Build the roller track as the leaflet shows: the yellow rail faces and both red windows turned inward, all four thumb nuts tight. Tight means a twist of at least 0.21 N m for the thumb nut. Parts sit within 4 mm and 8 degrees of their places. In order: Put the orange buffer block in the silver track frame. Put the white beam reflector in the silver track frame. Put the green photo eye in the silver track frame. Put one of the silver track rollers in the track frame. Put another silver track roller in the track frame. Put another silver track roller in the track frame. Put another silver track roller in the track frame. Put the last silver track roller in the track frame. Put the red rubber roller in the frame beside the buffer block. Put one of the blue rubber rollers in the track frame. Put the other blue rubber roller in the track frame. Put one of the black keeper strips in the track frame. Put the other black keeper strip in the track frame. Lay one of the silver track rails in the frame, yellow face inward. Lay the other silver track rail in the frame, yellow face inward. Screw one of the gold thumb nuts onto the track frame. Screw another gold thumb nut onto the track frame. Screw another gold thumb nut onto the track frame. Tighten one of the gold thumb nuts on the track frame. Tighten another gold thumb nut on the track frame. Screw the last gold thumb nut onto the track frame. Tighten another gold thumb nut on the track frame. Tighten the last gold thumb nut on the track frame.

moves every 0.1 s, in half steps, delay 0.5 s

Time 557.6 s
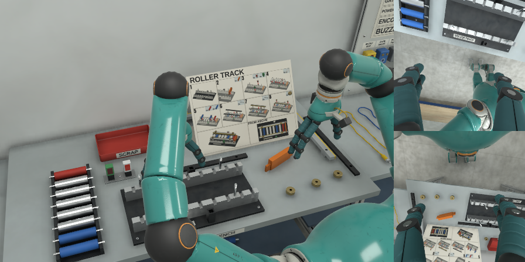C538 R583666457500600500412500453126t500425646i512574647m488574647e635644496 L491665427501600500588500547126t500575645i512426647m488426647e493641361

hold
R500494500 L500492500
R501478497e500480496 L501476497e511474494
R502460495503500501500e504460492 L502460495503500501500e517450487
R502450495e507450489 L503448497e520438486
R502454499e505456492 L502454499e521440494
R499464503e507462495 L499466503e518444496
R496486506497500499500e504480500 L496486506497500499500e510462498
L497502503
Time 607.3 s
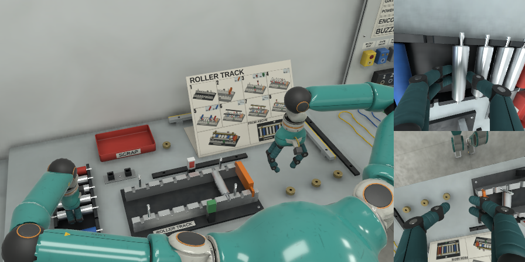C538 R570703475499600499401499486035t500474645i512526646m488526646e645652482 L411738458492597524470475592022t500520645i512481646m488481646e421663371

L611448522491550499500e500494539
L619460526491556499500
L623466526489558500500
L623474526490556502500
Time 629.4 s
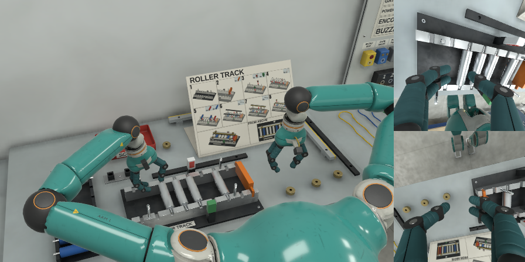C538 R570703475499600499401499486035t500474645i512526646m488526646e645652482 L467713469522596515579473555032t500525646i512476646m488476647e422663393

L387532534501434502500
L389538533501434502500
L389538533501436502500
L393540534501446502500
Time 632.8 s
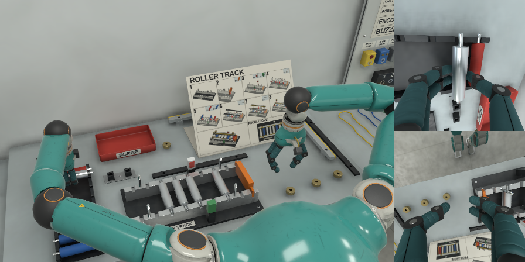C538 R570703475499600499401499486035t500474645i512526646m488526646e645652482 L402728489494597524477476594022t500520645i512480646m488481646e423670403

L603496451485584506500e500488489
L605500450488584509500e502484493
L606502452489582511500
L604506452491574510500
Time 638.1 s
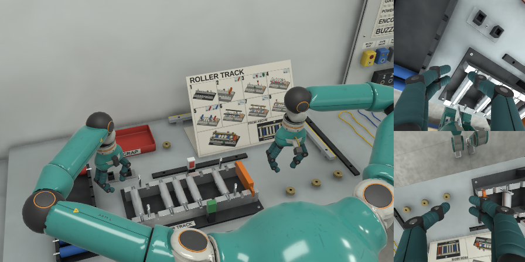C538 R570703475499600499401499486035t500474645i512526646m488526646e645652482 L436720475507599508558489581032t500525645i512476646m488476647e422665396

L414526556510448503500
L441528541506472504500
L469526525
L487514511
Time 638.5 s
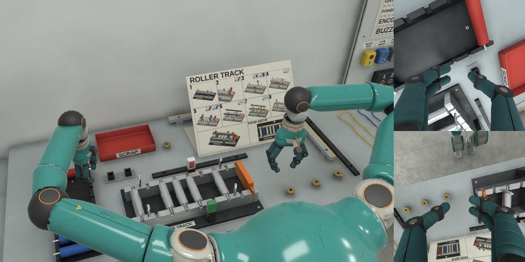C538 R570703475499600499401499486035t500474645i512526646m488526646e645652482 L414723488501598520501480598032t500525645i512476646m488476647e424669404

L497506503501500502500
hold
L500500500
hold
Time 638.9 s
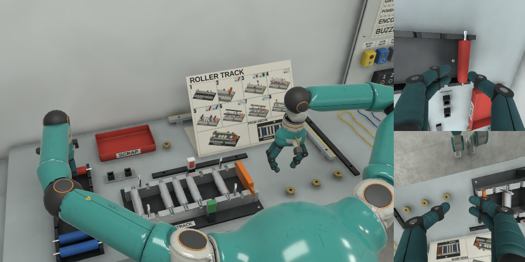C538 R570703475499600499401499486035t500474645i512526646m488526646e645652482 L398729498493597524470475592032t500525645i512476646m488476647e428674415

hold
L498514505
L495530510502500499500
L495536510
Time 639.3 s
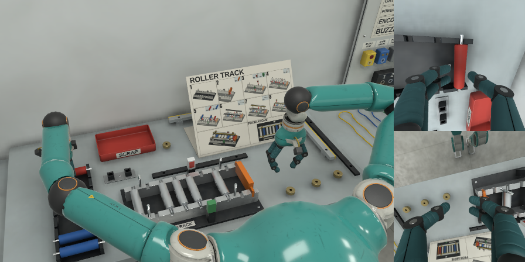C538 R570703475499600499401499486035t500474645i512526646m488526646e645652482 L397730499492597524471474592032t500525645i512476646m488476647e428674415

L497532510t500496500i500504500m500504500
L498520505m500505500
L501510502t500496500i500504500m500505500
L500504500t500496500i500505500m500501500
Lt500495499i500503499m500504499
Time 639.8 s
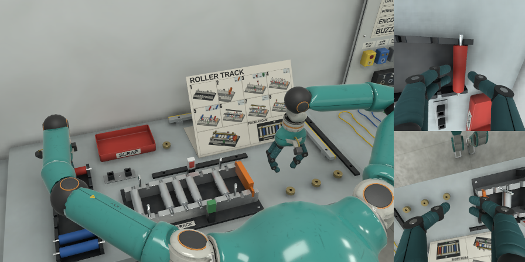C538 R570703475499600499401499486035t500474645i512526646m488526646e645652482 L396735501493597525471474592032t500525645i512476646m488476647e429677417

Lt500489496i500507497m500509497
Lt500485494i500511496m500513496
L500498500t500485494m500512496
L500482500t500485494i500512497m500513496
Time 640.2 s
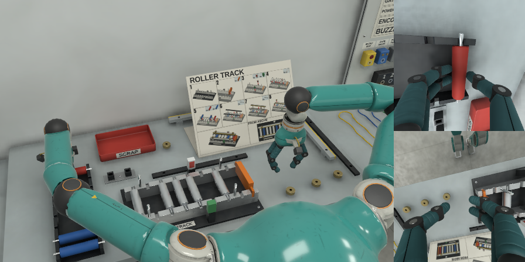C538 R570703475499600499401499486035t500474645i512526646m488526646e645652482 L396738501492596525471474592025t500521645i512479647m488479647e429678418

L503460501m500512496
L516436498500502500500
L539424496500506500500e495454481
L569428491500512500500
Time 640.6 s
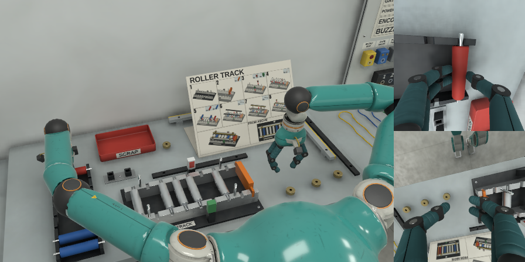C538 R570703475499600499401499486035t500474645i512526646m488526646e645652482 L396738501492596525471474592022t500520645i512480646m488481646e429678418

L598438489500522500500
L617452486500530500500
L623462486499536498500
L625468487499538498500
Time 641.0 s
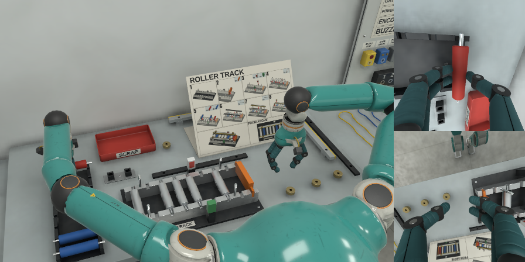C538 R570703475499600499401499486035t500474645i512526646m488526646e645652482 L398728501493597525472474592022t500520645i512481646m488481646e429675417

L624470488500538500500
L625472487500540500500
L625472487499540498500
L625472487499538498500e514484520
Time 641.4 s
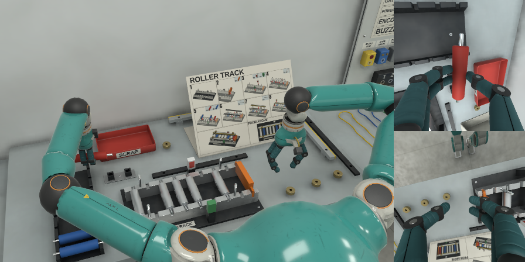C538 R570703475499600499401499486035t500474645i512526646m488526646e645652482 L423715498498596526492474596022t500520645i512481646m488481646e426665408

L625472487499538498500e517484528
L623472486499538498500e522484535
L625472485499540498500
L624470488500540500500
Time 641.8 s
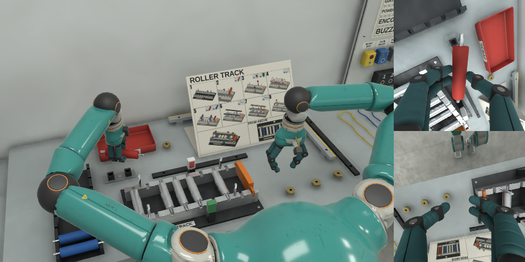C538 R570703475499600499401499486035t500474645i512526646m488526646e645652482 L451709495505596526520473594022t500520645i512481646m488481646e427663409

L625472487500538500500
L625472487500538500500
L624474488499540498500
L625484487499542498500e558484557
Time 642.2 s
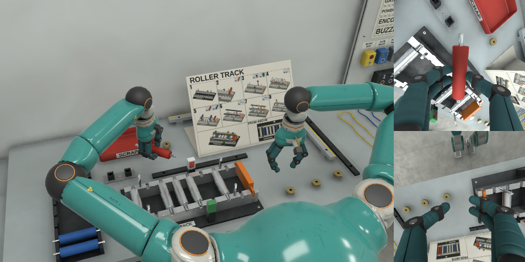C538 R570703475499600499401499486035t500474645i512526646m488526646e645651482 L478703492513596523546473585022t500520645i512481646m488481646e431659416

L623502486500546500500
L611536488500550500500
L595568492499550498500
L564596495499538498500
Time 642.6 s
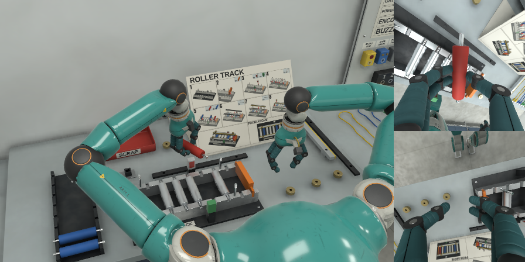C538 R570703475499600499401499486035t500474645i512526646m488526646e645652482 L505697489519596519569473567022t500520645i512481646m488481646e441657429

L539606496502522499500
L518590497502510499500
L506560500
L500530500
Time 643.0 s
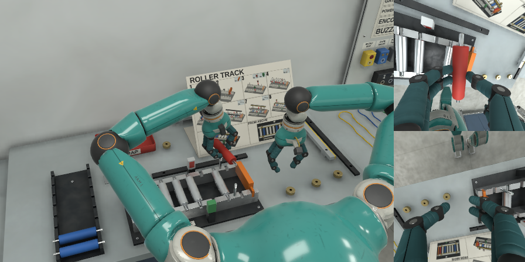C538 R570703475499600499401499486035t500474645i512526646m488526646e645652482 L527701487524596512586474543022t500520645i512481646m488481646e450657438

hold
hold
hold
hold
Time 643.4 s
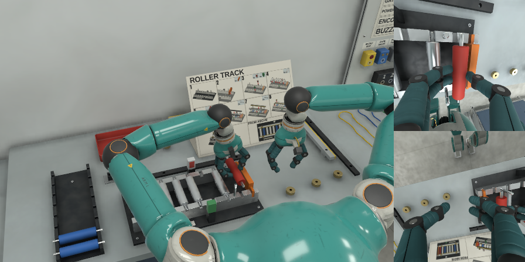C538 R570703475499600499401499486035t500474645i512526646m488526646e645652482 L535721486526596508592473529022t500520645i512481646m488481646e455669444

L498502501
L496506501
L496508501
L499508503
L499508503
L498510501
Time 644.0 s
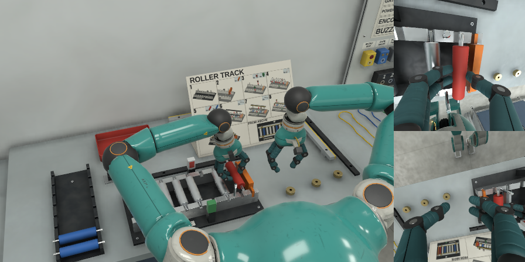C538 R570703475499600499401499486035t500474645i512526646m488526646e645652482 L535724486526596508592473529022t500520645i512481646m488481646e455671444

L500510500
L500510500
L500510500
L500510500
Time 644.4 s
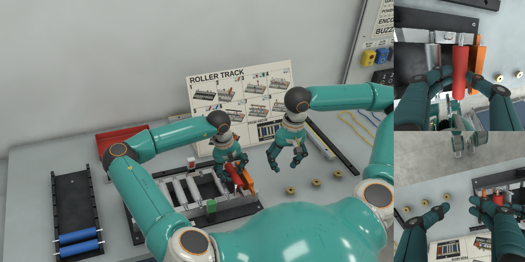C538 R570703475499600499401499486035t500474645i512526646m488526646e645652482 L534726486526596508592473529022t500520645i512481646m488481646e454672444

L500508500
hold
L500500500
hold
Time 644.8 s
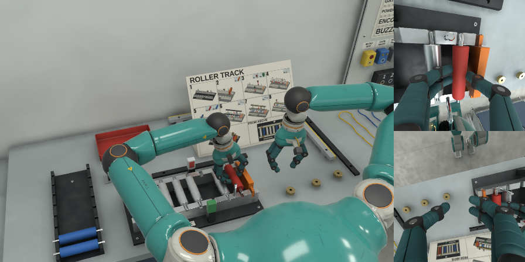C538 R570703475499600499401499486035t500474645i512526646m488526646e645652482 L534728486526596509592473529022t500520645i512481646m488481646e454673444

L500500500
hold
hold
hold
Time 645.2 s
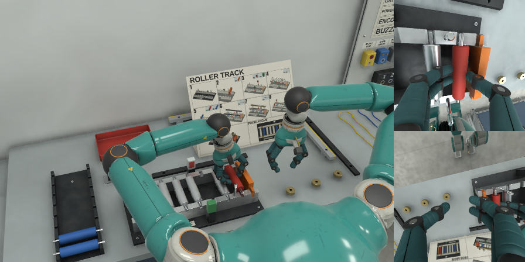C538 R570703475499600499401499486035t500474645i512526646m488526646e645652482 L534728486525596509592473529021t500520645i512481646m488481646e454673445

L499496498t500491497i500506498m500506498
L499494498t500499500i500501500m500501500
L500494500t500501500i500499500m500499500
Lt500503500i500498500m500498500
Li500497500m500497500
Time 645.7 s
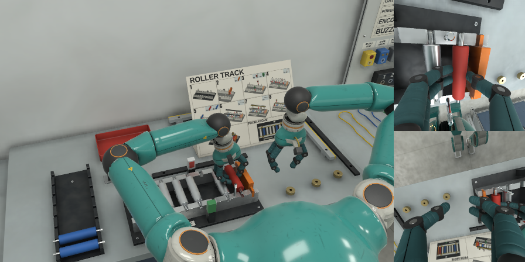C538 R570703475499600499401499486035t500474645i512526646m488526646e645652482 L534728486526596508592473529022t500520645i512481646m488481646e454673445

Lt500503500
hold
hold
L495480498
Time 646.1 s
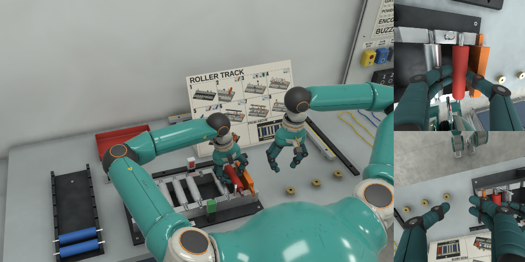C538 R570703475499600499401499486035t500474645i512526646m488526646e645652482 L534727486526596508592473529024t500521645i512480647m488480647e454673444

L488456496
L475432490500496500500
L461420481498490501500i500499500
L436418466499474498500t500501500m500499500
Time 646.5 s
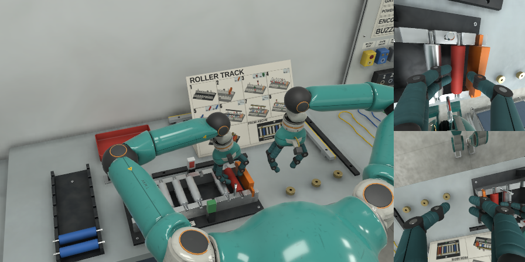C538 R570703475499600499401499486035t500474645i512526646m488526646e645652482 L534727486526596509592473529029t500523645i512477647m488477647e454673444

L414430453499460498500
L397456442500450500500
L391482436498446501500e426474393
L390504434498448501500
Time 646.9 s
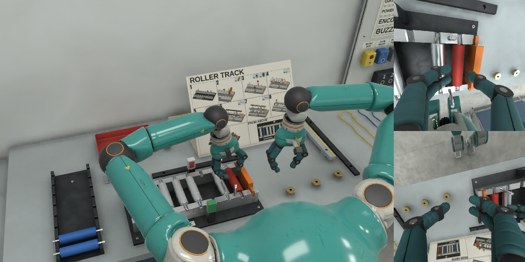C538 R570703475499600499401499486035t500474645i512526646m488526646e645652482 L530716485525596509591473531030t500524645i512477647m488477647e450666441

L390518434498452501500
L390526434498454501500
L389524433498454501500
L390522434498454501500
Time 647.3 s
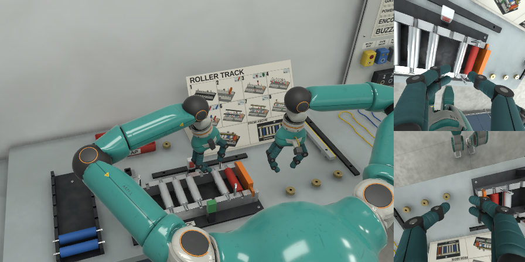C538 R570703475499600499401499486035t500474645i512526646m488526646e645652482 L514704476523596516580472554031t500525645i512476647m488476647e439661427

L390524434498454501500
L390524434500454500500
L389524433500454500500
L389524433498454501500e533486377
